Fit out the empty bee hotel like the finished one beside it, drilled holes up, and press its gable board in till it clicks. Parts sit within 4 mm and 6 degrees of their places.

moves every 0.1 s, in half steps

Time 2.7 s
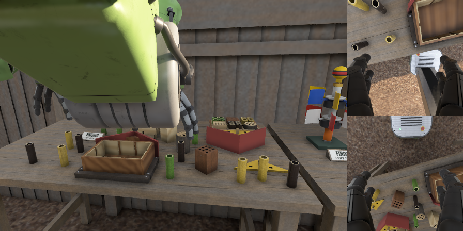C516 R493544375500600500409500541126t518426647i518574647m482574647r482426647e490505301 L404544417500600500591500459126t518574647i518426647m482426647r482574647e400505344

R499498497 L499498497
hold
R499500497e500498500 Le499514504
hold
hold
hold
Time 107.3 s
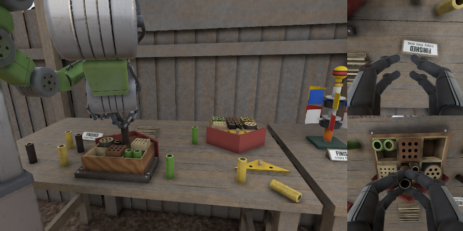C516 R453561433500600500401500516000t519493646i518508646m482508646r482491646e468517360 L410571495500600500401500516019t519517647i518483646m482483646r482517646e390520421

R499544497
R499552494
R500558493
R499548494
R499536494
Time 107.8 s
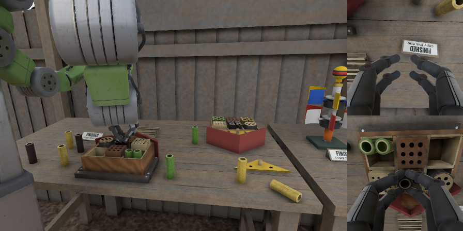C516 R453574432500600500401500516000t519493646i518508646m482508646r482491646e468524358 L410571495500600500401500516019t519517647i518483646m482483646r482517646e390520421

R498518496t499500500i500499499m500499499r500501499
R499508497t499495500i500504500m500504500r500496500
Rt500492500i500507500m500507500r500494500
Rt500492500i500508500m500507500r500493500
hold
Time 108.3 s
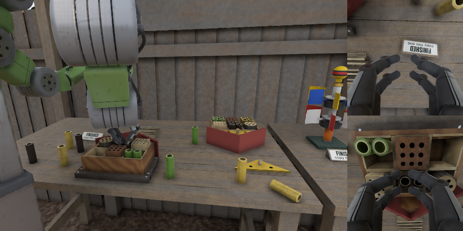C516 R453576432500600500401500516015t519484646i518515646m482515646r482485646e468525357 L410571495500600500401500516019t519517647i518483646m482483646r482517646e390520421

Rt500498500i500503500r500498500
hold
hold
R503482499
R511468505t500497500i500503500m500503500r500497500
R537472520
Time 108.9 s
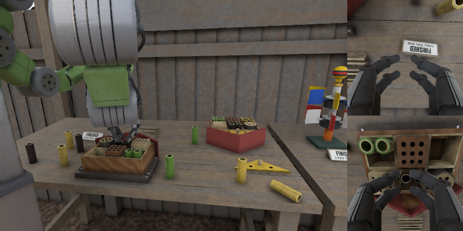C516 R454572432500600500401500516018t519483646i518517646m482517646r482483646e468524358 L410571495500600500401500516019t519517647i518483646m482483646r482517646e390520421

R567486540
R587494553 L501498498
R594496558
R595498559
R595500559
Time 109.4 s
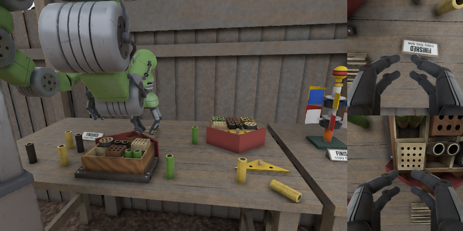C516 R474571446499600500401499516023t519481646i518519646m482519646r482481646e470521370 L410571495500600500401500516019t519517647i518483646m482483646r482517646e390520421

R595498556
R595498556
R595498559e535476567
R595500559
R595498559
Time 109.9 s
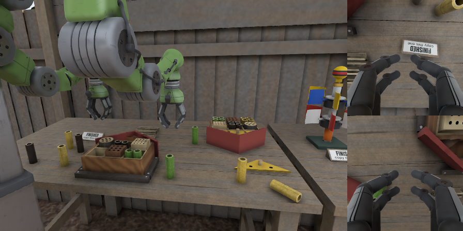C516 R499571461499600499401499516023t519481646i518519646m482519646r482481646e478516387 L410571495500600500401500516019t519517647i518483646m482483646r482517646e390519421

R594498558
R590498556
R580502549
R556512535
R529520517e514492519 Le503526507
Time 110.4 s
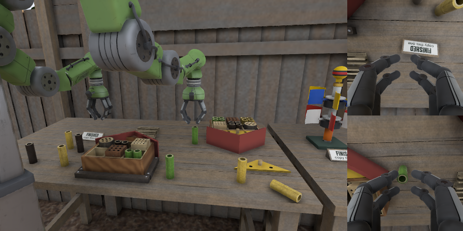C516 R520572474499600499401499516023t519481646i518519646m482519646r482481646e490509403 L410571495500600500401500516019t519517647i518483646m482483646r482517646e390519421

R508516506
hold
hold
hold
R499500497
